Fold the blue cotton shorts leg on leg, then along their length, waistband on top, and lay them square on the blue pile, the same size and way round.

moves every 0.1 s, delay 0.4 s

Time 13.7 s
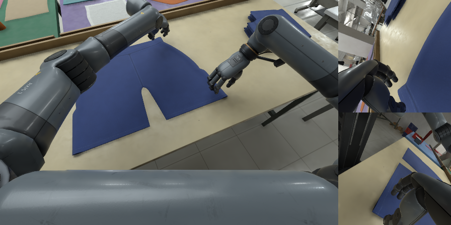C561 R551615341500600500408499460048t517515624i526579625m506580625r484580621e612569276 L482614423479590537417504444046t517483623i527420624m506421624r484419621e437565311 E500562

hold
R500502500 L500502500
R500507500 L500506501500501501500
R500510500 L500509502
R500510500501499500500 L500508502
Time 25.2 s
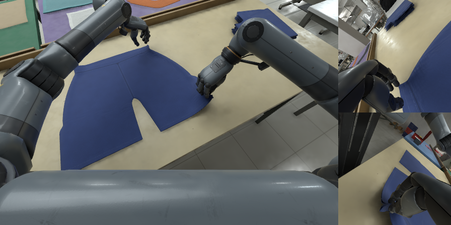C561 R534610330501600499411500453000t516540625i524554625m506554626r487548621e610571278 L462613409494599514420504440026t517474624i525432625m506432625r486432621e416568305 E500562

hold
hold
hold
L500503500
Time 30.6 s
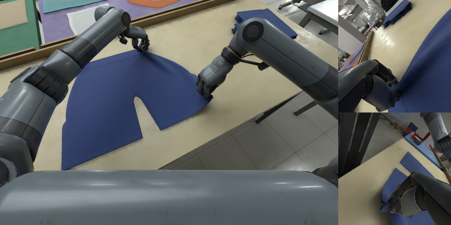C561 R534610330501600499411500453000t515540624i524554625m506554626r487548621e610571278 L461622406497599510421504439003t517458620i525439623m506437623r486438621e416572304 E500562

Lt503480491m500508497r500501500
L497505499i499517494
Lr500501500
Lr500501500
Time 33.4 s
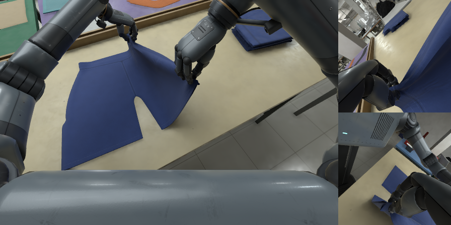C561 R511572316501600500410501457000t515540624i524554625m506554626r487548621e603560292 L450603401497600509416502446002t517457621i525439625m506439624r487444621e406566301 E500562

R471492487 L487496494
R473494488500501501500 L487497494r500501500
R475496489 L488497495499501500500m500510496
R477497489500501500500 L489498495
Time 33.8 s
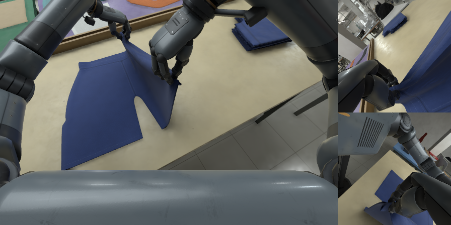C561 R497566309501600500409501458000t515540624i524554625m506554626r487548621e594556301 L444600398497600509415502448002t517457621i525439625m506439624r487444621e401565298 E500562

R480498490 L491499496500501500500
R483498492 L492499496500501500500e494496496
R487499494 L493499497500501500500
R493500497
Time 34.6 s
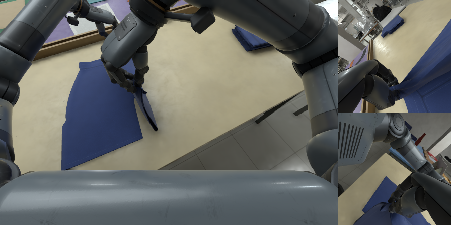C561 R477562300501600500409501459000t515540624i524554625m506554626r487548621e579552310 L434598394498600509413502451002t517457621i525439625m506439624r487445621e396563294 E500562

hold
hold
hold
hold
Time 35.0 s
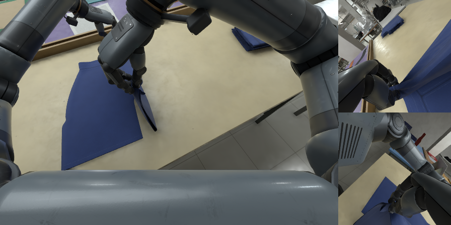C561 R476562300500600500409500459000t515540624i524554625m506554626r487548621e578552310 L434598393498600509413502451002t517457621i525439625m506439624r487445621e395563294 E500562

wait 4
Le498494501
Le494485499
Le492477499
Le493476499
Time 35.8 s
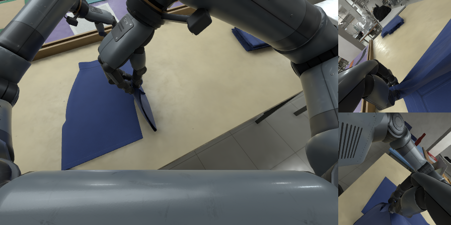C561 R476563300500600500409500459000t515540624i524554625m506554626r487548621e578552310 L434598394498600509413502451002t517457621i525439625m506439624r487445621e396563294 E500562

Le495478499
Le497478500
Le499477502
Le500479502
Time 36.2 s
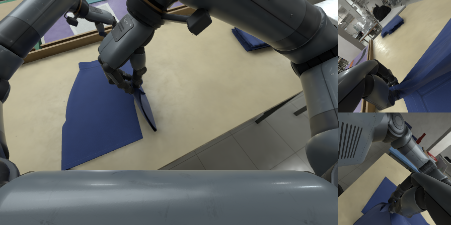C561 R476563300500600500409500459000t515540624i524554625m506554626r487548621e578552310 L434598394498600509413502451002t517457621i525439625m506439624r487445621e393557294 E500562

hold
Le500494501
hold
hold
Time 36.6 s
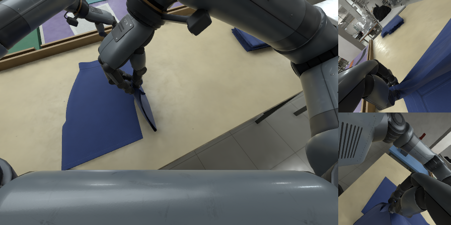C561 R476563300500600500409500459000t515540624i524554625m506554626r487548621e578552310 L434599394498600509413502451002t517457621i525439625m506439624r487445621e392548294 E500562

hold
hold
hold
hold
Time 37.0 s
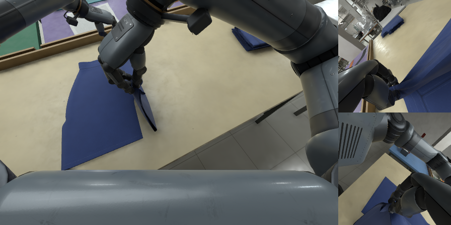C561 R477562300500600500409500459000t515540624i524554625m506554626r487548621e578552310 L434598394498600509413502451002t517457621i525439625m506439624r487445621e392544294 E500562

hold
hold
R500500499
R496503498 L498501499501501500500
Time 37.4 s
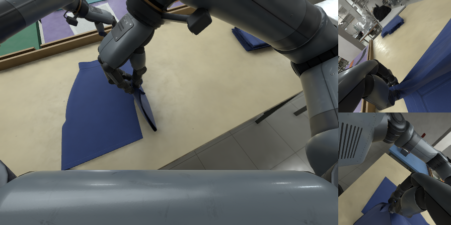C561 R476562300500600500409500459000t515540624i524554625m506554626r487548621e578552310 L434598394498600509413502451002t517457621i525439625m506439624r487445621e392544294 E500562

R491506496500501501500 L496502498
R487507494 L494502497501501499500
R485509492 L493502496501501500500
R482511491 L492503496502501501500
R481513491 L491504496502502501500
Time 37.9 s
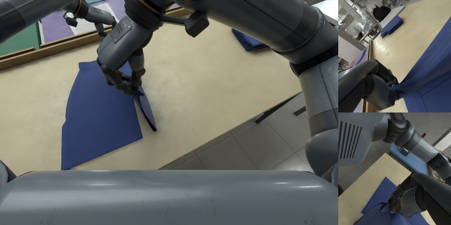C561 R475563300500600500409500459000t515540624i524554625m506554626r487548621e578552310 L434599393498600510412503452002t517457621i525439625m506439624r487445621e392544294 E500562

R479514491 L490504495
R478516490500500500500 L490505495501502501500
R477517489 L490506495502502501500
R476518489 L489506495502502501500
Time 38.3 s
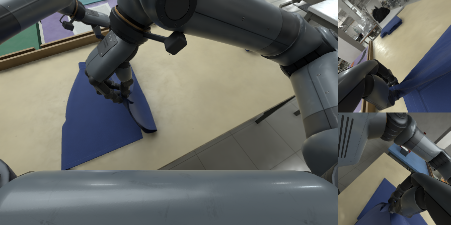C561 R468568296500600500408500460000t515540624i524554625m506554626r487548621e573553312 L430600392498599512412503453002t517457621i525439625m506439624r487445621e390544292 E500562

R475519488 L489506494502502501500
R475520488 L488506494502502501500
R475520488 L487506494502502501500
R475521488 L488507494502502501500
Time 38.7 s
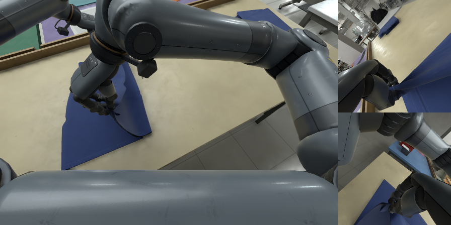C561 R458575292500600500408500460000t515540624i524554625m506554626r487548621e565554313 L426602390497599514410503456002t517457621i525439625m506439624r487445621e387545289 E500562

R475522488 L488508494502502501500
R475522489 L488508494502502501500
R475521489 L488507494502502501500
R476521489 L488507494502502501500
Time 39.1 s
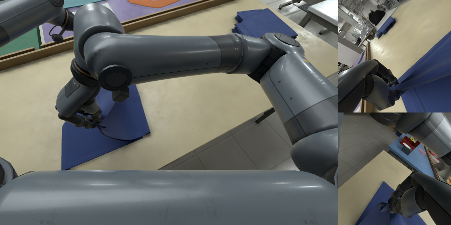C561 R447584287500600500408500460000t515540624i524554625m506554626r487548621e555557314 L421605387496598517409503459002t517457621i525439625m506439624r487445621e385546286 E500562

R478522489 L488507494502502500500
R479522490 L489508494502502500500
R480521491 L492508496502501501500e497499495
R481520491 L496507498e499498498
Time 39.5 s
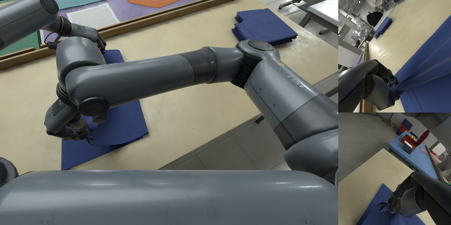C561 R436594282500600500408500460000t515540624i524554625m506554626r487548621e544560313 L415609385495598521408503462002t517457621i525439625m506439624r487445621e382547283 E500562

R483518491 L498506499
R484517493 L500507499
R486516494 L500506500
R488514494e488496498 L500505500
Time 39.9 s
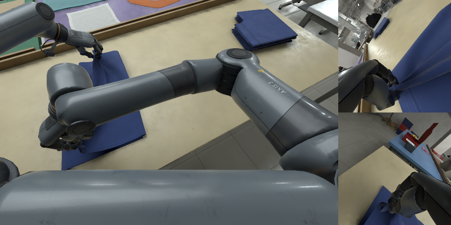C561 R426604278500600500408500460000t515540624i524554625m506554626r487548621e535564311 L411613383494597524407504464002t517457621i525439625m506439624r487445621e381548280 E500562

R490511494e489491500 L500504500
R492508496e491493499 L500503500
R495504497e495496499
hold
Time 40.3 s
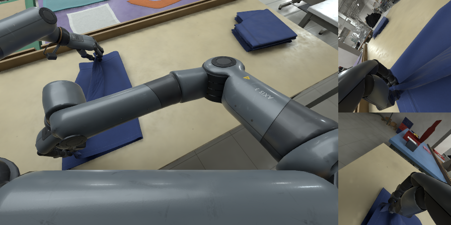C561 R419612274500600500408500460000t515540624i524554625m506554626r487548621e528566308 L411616383494597524407503464002t517457621i525439625m506439624r487445621e381549280 E500562

hold
R501500500
hold
hold
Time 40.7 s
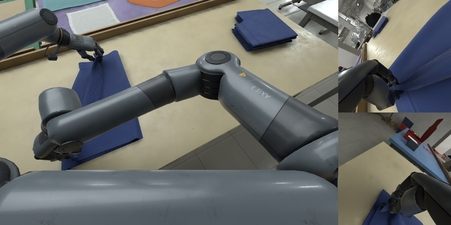C561 R416615273500600500408500460000t515540624i524554625m506554626r487548621e525563307 L411616383494597524407503464002t517457621i525439625m506439624r487445621e381549280 E500562

hold
R504499500 L501500500
R507499501
R508501500 L501501500
R507504499 L501501500
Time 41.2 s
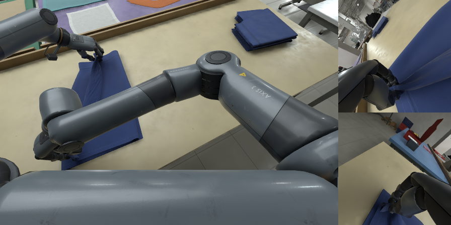C561 R417615273500600500408500460000t515540624i524554625m506554626r487548621e525563307 L411616383494597524407503464002t517457621i525439625m506439624r487445621e381549280 E500562

R504507499 L501501500
R501507498
L501500500
R500502499
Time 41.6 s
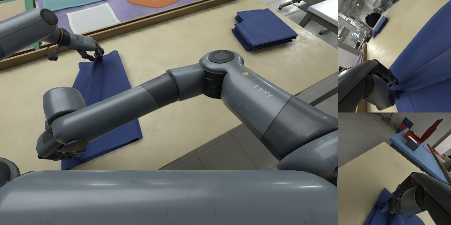C561 R419615273500600500408500460000t515540624i524554625m506554626r487548621e527563308 L411617383494597524407503464002t517457621i525439625m506439624r487445621e381549280 E500562

L501500501
hold
L500500500
hold
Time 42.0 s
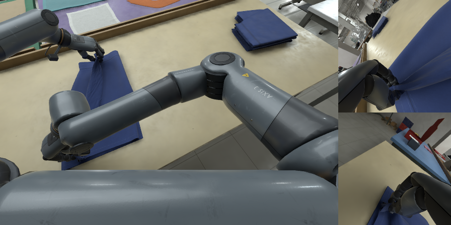C561 R420617273500600500408500460000t515540624i524554625m506554626r487548621e528564308 L411617383494597524407503464002t517457621i525439625m506439624r487445621e381549280 E500562

R500499500t505526488i499486493m500493495r500503500 L500499500t502485494i499514495m500506498r500497500
R499498500t503512495i499492497m500496498r500504500 L499498500t500499500i500506498m500502499r500495500
R499498499t502496499i500504499m500504499r499507500 Lt500515502i501494500m500494500r499489500
R499498499t501499499i500500499m500500499r500505500 L499499499t500511502i500499500m500499500r500495500
R499498499t501494499i501505499m500506499r499507499 L498499499t500516501i501493500m500494500r499492500
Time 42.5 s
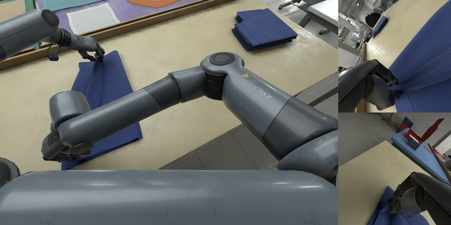C561 R420618273500600500408500460000t515540624i524554625m506554625r487548621e528564308 L411617383494597524407503464002t517457621i525439625m506439624r487445621e381550280 E500562

R499498500t501496500i500502500m500503500r500504500 L498499499t500507501i500498500m500499500r500498500
R499498500t501491500i501508500m500508501r499508500 L498498499t500508500i501493500m500493500r499493500
R499499500t500496500i500503500m500503500r500504500 Lt500501500i500498500m500498500r500497500
R498499499t500493500i501507500m500507500r499508500 L499499499t500505500i501493500m500493500r499492500
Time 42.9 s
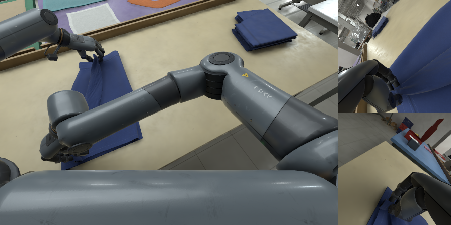C561 R419617273500600500408500460002t516538624i524556625m506556624r487555621e527564308 L411617383494597524407503464016t517469623i525436625m506436624r486437621e381549280 E500562

R498498499t500499500i500502500m500502500r500503500 L498499499t500501500i500498500m500498500r500498500
Rt500494500i501507500m500507500r499508500e498494501 L498498499t500507500i501493500m500493500r499493500
R499499499t500498500i500502500m500502500r500503500 Lt500502500i500499500m500498500r500499500
R499499499t500493500i501507500m500507500r499507500 L499499499t500507500i501494500m500493500r499493500
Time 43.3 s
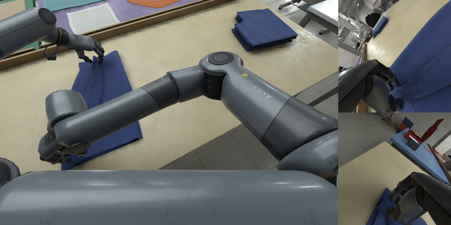C561 R419616273500600500408500460015t517530623i525562624m506562624r486562621e527564308 L410616382494597524407503464029t517476623i526431625m506431624r485431621e381549280 E500562

R499498500t500489500i501511500m500511500r499510500e498494501 L498499499t500510500i501490500m500490500r499490500
R499498500t500484500i501516500m500515500r499515500e496492501 Lt500515500i501485500m500485500r499486500
R499499499t500482500i502517500m500517500r498517500e497492501 L499498500t500517500i502484500m500484500r499484500
R500499499i501512500m500513500r499513500 Li501489500
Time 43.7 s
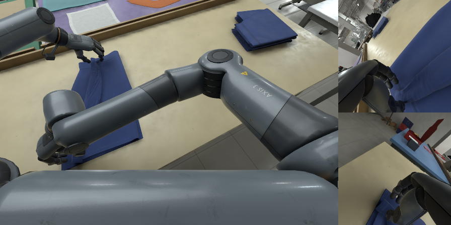C561 R418616272500600500408500460025t517526623i525568624m506568624r486568621e526562308 L409616382494597524407503464039t517481623i526426625m506425625r485425621e380549279 E500562

Rt500492500 L500499500
hold
R500500500i500501500
R500500501t500501500i500499500m500499500r500499500 L500500499t500497500i500502500m500502500r500502500
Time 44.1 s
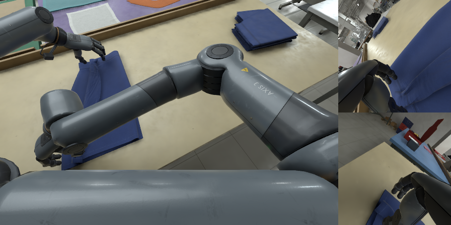C561 R417615272500600500408500460060t517509624i527586625m506585625r484586621e525559308 L409615382494597524407503464072t517497624i528409625m506409625r483409621e380549279 E500562

R502498505500500501500 L501498495499501501500t500496501m500501500
R505496511499501502500 L503495490497501502500t500488501i500506501m500503500r500505500
R508495515499502504500r500499500 L504493487496501502500t500496500i500503500m500504500
R509495518498501505500 L505493485495502503500t500496500i500502500m500502500r500505500
R508496519498501505500e511502504 L505495483494502503500t501488500i500508500m500505500r500504500e498489496
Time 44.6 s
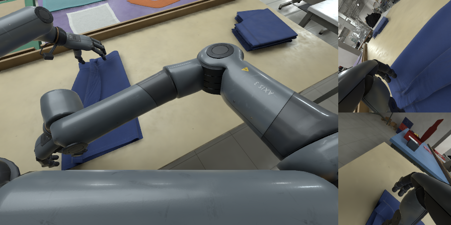C561 R417615272500600500408500460070t517504624i527589625m506590625r484590621e525559308 L409615382494597524407503464079t517501624i528406625m506406625r483405621e380549279 E500562

R508497519498502505500 L505497483494502503500t500499500i500502500r500504500
R507499518498502506500 L505498485494502504500t500500499i500503499m500505500r500504500
R506501517497502507500 L505501486493502504500t499500499i500502499m500505500r500505500
R505504515497502506500 L504504488493502504500t500499500i500504500m500505500r500505500
